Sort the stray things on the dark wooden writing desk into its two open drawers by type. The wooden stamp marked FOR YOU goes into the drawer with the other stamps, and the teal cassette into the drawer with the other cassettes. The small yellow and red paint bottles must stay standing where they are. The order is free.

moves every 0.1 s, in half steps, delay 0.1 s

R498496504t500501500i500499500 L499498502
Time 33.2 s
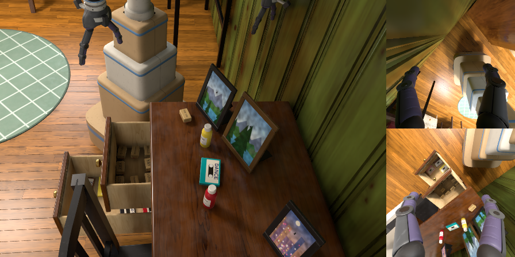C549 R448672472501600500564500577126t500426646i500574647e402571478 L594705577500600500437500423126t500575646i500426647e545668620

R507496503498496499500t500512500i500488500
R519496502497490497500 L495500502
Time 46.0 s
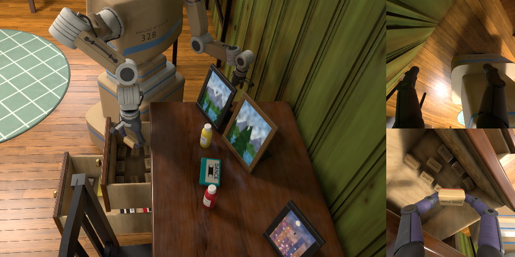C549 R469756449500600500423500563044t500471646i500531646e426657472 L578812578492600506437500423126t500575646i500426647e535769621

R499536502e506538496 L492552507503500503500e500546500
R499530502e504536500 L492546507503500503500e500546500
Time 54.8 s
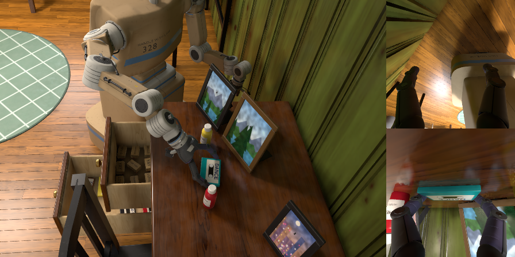C549 R538735410571568480527500596097t500443646i500556646e445686462 L576824580490599508437500423126t500575646i500426647e534779621

R499490502
R495480502
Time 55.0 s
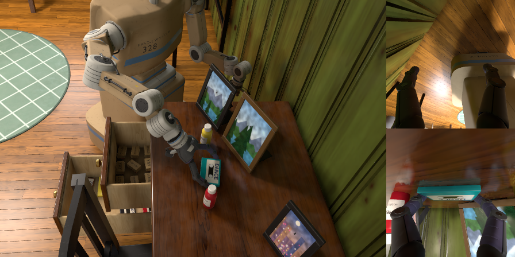C549 R538735410570569480527500596096t500443646i500556646e446686463 L576824580490599508437500423126t500575646i500426647e534780621

R486474502497498501500
R466474502499496502500
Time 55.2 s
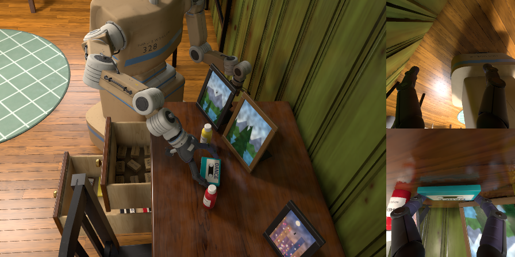C549 R536733409570569480527501596096t500443646i500555646e445684463 L576824580490599508437500423126t500575646i500426647e534780621

R448476502500496504500
R430474503501494507500
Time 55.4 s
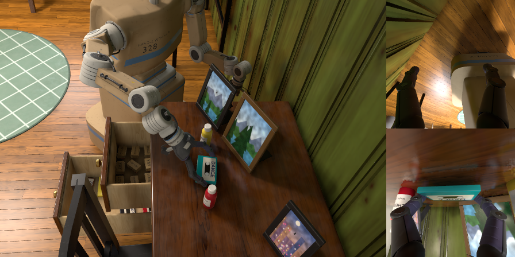C549 R531730409569570481526501597096t500443646i500555646e441682463 L576824580490599508437500423126t500575646i500426647e534780621

R422478506503494508500
R429484505503494508500
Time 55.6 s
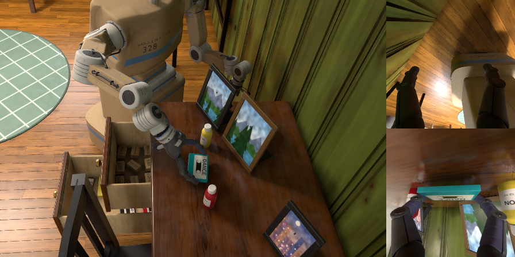C549 R523729410568572483523501597096t500443646i500555646e435680463 L576824580490599508437500423126t500575646i500426647e534780621

R446488503501496507500
R470492504
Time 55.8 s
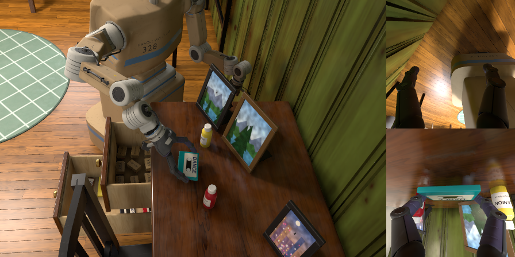C549 R517728410566573485522501598096t500443646i500555646e431679464 L576824580490599508437500423126t500575646i500426647e534780621

R489496504
hold
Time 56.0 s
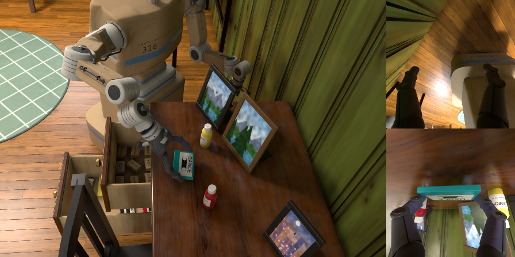C549 R515727410566574485522501598096t500443646i500555646e430679464 L576824580490599508437500423126t500575646i500426647e534780621

hold
R479494501501498503500
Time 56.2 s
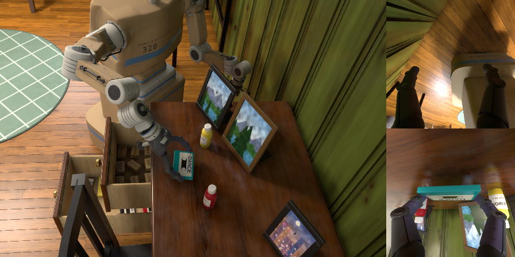C549 R515728410566574485522501598096t500443646i500555646e431679464 L576824580490599508437500423126t500575646i500426647e534780621

R455490501503498508500
R428488498503498512500
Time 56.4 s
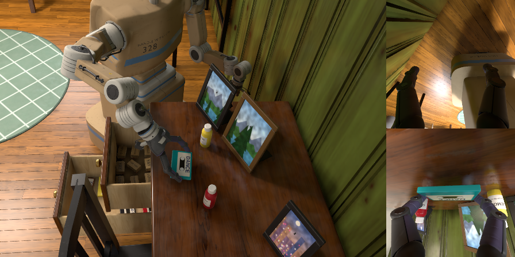C549 R511727410564576486521500598096t500443646i500555646e429678464 L576824580490599508437500423126t500575646i500426647e534780621

R409486495503498517500
R397486494503498521500
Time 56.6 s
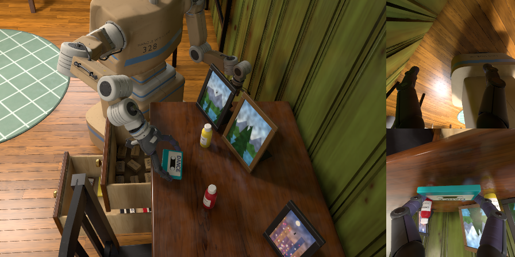C549 R504727409561578487520500598096t500443646i500555646e427677465 L576824580490599508437500423126t500575646i500426647e534780621

R391486498505500522500
R387490501505500522500
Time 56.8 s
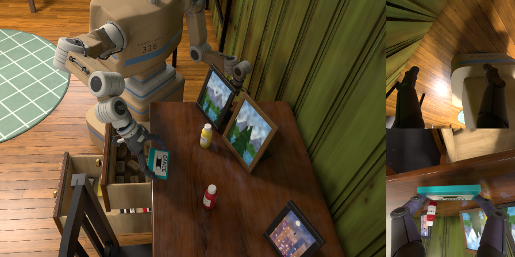C549 R490725408554584489520500598096t500443646i500555646e424673467 L576824580490599508437500423126t500575646i500426647e534780621

R387496507505500522500
R388500512503500521500
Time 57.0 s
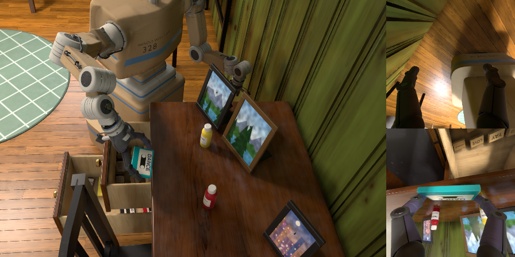C549 R481725408549587490520500598096t500443646i500555646e423671468 L576824580490599508437500423126t500575646i500426647e534780621

R390506517504500520500
R391514520502500519500e472496509
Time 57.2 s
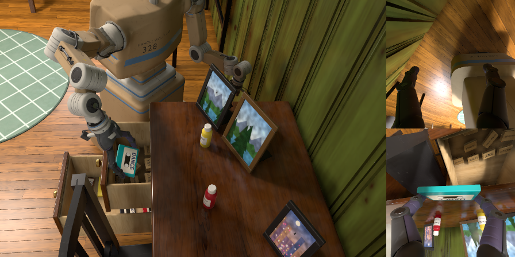C549 R466726410542590492520500598096t500443646i500555646e418669471 L576824580490599508437500423126t500575646i500426647e534780621

R391520520503498517500e465502508
R394532519503498517500e460502510
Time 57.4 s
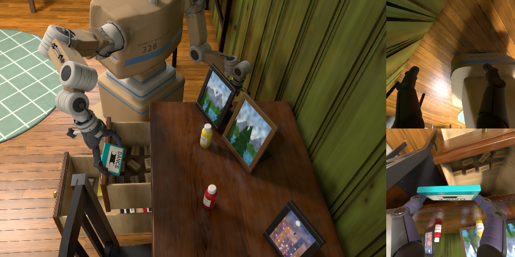C549 R455729412537593493519500598096t500443646i500555646e413669472 L576824580490599508437500423126t500575646i500426647e534780621

R399542517502500514500e456508510
R403558519502500510500
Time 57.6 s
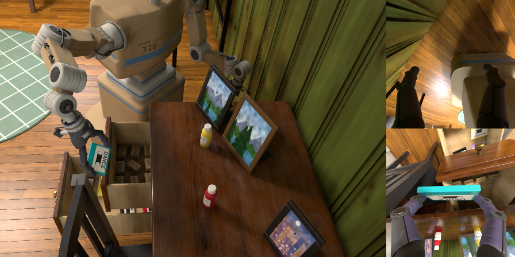C549 R447732413534594494519500598096t500443646i500555646e410669473 L576824580490599508437500423126t500575646i500426647e534779621

R415568522501500507500
R432580523501500507500e441538508
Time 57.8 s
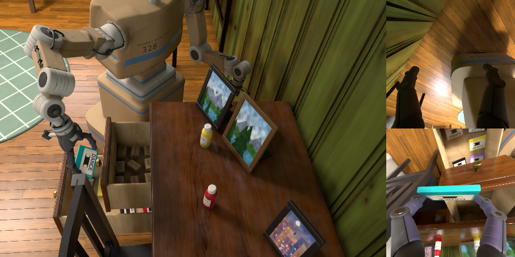C549 R437739415532595494519500598096t500443646i500555646e403672474 L576824580490599508437500423126t500575646i500426647e534780621

R443590524501502507500
R457594522501502507500
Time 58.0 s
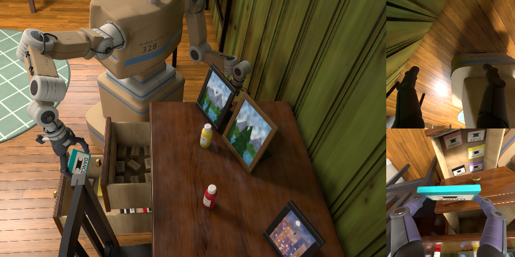C549 R430749417530595495519500598096t500443646i500555646e396676475 L576824580490599508437500423126t500575646i500426647e534780621

R468604522501500507500
R481606522500500509500
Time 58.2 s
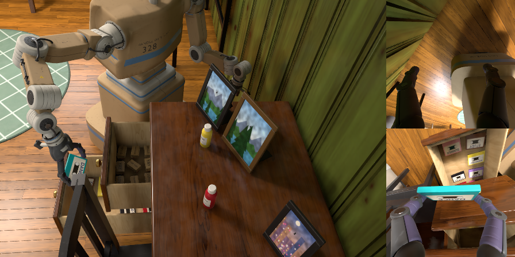C549 R425763420527596495519499598096t500443646i500555646e389686475 L576824580490599508437500423126t500575646i500426647e534780621

R493604521501502507500
R504604520500504504500
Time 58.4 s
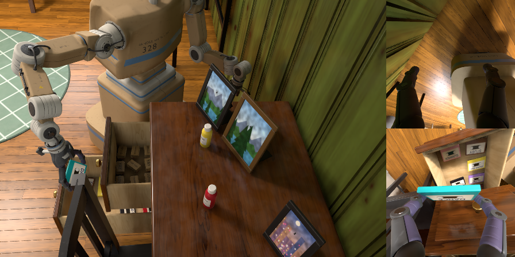C549 R425775422524597496520499598096t500443646i500555646e387692474 L576824580490599508437500423126t500575646i500426647e534780621

R511604518498504499500
R519606520497504497500
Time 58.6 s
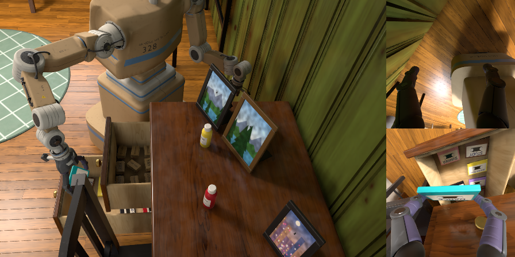C549 R426786424524597495521499598096t500443646i500555646e386697473 L576824580490599508437500423126t500575646i500426647e534780621

R525604523496504494500
R526598519497506492500
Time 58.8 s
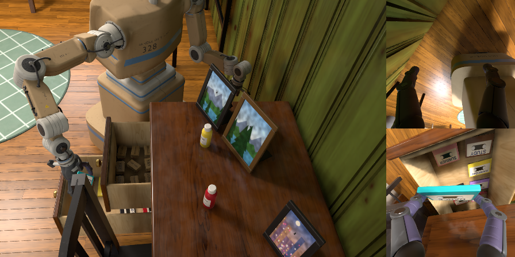C549 R428795425526597495522499598096t500443646i500555646e386700473 L576824580490599508437500423126t500575646i500426647e534780621

R527594517497506492500
R523576513
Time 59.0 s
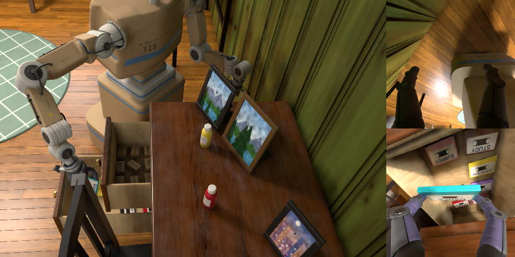C549 R431806427528596494524499597096t500443646i500555646e387705472 L576824580490599508437500423126t500575646i500426647e534780621

R518556508497502497500
R509528504
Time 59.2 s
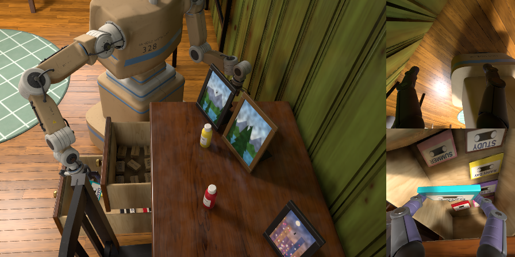C549 R434813428530595493525499597096t500443646i500555646e388711470 L576824580490599508437500423126t500575646i500426647e534780621

hold
hold
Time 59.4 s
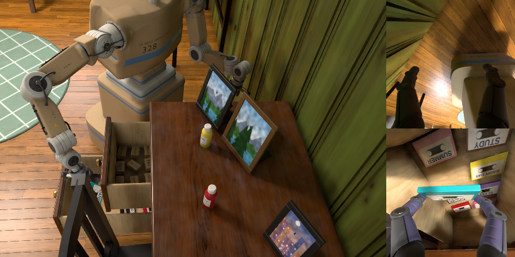C549 R434816428530595493525499597096t500443646i500555646e389714470 L576824580490599508437500423126t500575646i500426647e534780621

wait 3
R502496501
hold
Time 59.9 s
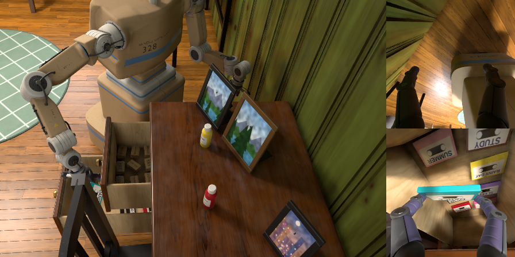C549 R434816428530595492525500597096t500443646i500555646e389714470 L576824580490599508437500423126t500575646i500426647e534780621

hold
hold
R508506502
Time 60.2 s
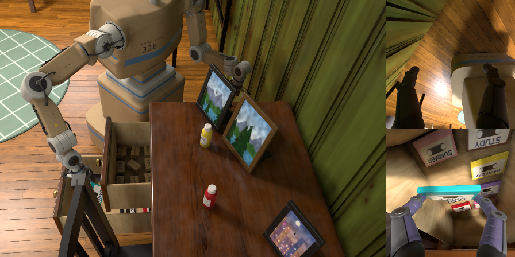C549 R435816428530595492525500597096t500443646i500555646e389714470 L576824580490599508437500423126t500575646i500426647e534780621

R515520500500502500500
R521538499498502499500
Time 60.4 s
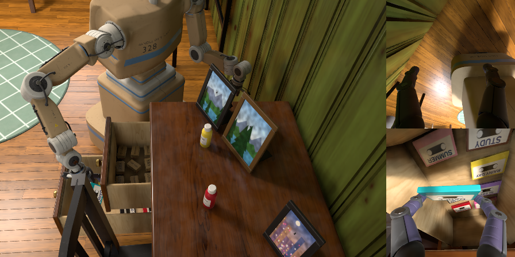C549 R436818428530595493525499597096t500443646i500555646e390717470 L576824580490599508437500423126t500575646i500426647e534780621

R524552496
R519558493498502499500
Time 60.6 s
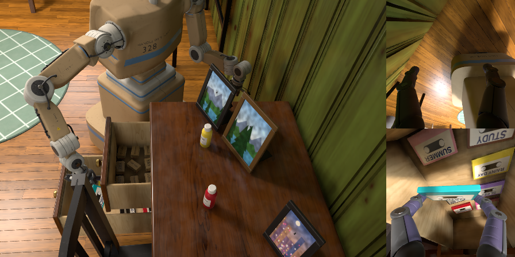C549 R438821428531595492526500597096t500443646i500555646e391719469 L576824580490599508437500423126t500575646i500426647e534780621

R510558492
R505552494
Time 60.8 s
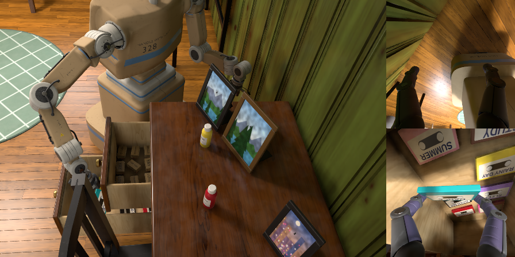C549 R440828427531595492526500596096t500443646i500555646e393726469 L576824580490599508437500423126t500575646i500426647e534780621

R504542495
R501534498
